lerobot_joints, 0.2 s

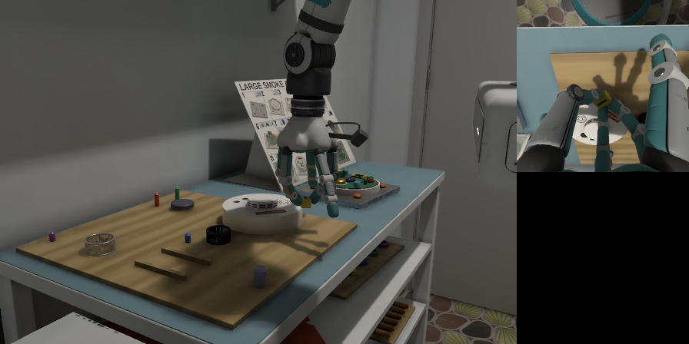R joints 22 29 128 1 23 -49, 432 -147 79, 0 1 -100, 90 44 1, 16, tips 0 -16 146, 98 -32 141, 9 13 146, -9 13 146, -97 -31 142. Torso joints 753. Base. Camera 187 655 326, 38 -90 -23, -92 -39 0
{"j1.pos": 22.0, "j2.pos": 29.4, "j3.pos": 127.9, "j4.pos": 1.4, "j5.pos": 22.7, "j6.pos": -49.3, "grip.pos": 10, "thumb_x.pos": 0.0, "thumb_y.pos": -15.6, "thumb_z.pos": 145.9, "index_x.pos": 98.2, "index_y.pos": -31.8, "index_z.pos": 140.6, "middle_x.pos": 8.8, "middle_y.pos": 13.1, "middle_z.pos": 145.8, "ring_x.pos": -9.1, "ring_y.pos": 13.5, "ring_z.pos": 145.6, "little_x.pos": -96.6, "little_y.pos": -31.3, "little_z.pos": 142.2, "t1.pos": 753.1, "forward.pos": 0.0, "left.pos": 0.0, "turn_left.pos": 0.0}

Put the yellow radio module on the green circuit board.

{"j1.pos": 28.7, "j2.pos": 31.1, "j3.pos": 124.5, "j4.pos": -0.5, "j5.pos": 24.5, "j6.pos": -61.2, "grip.pos": 1, "thumb_x.pos": 0.0, "thumb_y.pos": -2.6, "thumb_z.pos": 138.8, "index_x.pos": 93.6, "index_y.pos": -30.0, "index_z.pos": 143.4, "middle_x.pos": 3.6, "middle_y.pos": 3.2, "middle_z.pos": 139.8, "ring_x.pos": -3.3, "ring_y.pos": 4.3, "ring_z.pos": 139.8, "little_x.pos": -100.4, "little_y.pos": -32.5, "little_z.pos": 139.4, "t1.pos": 753.2, "forward.pos": -0.1, "left.pos": 0.1, "turn_left.pos": 0.0}
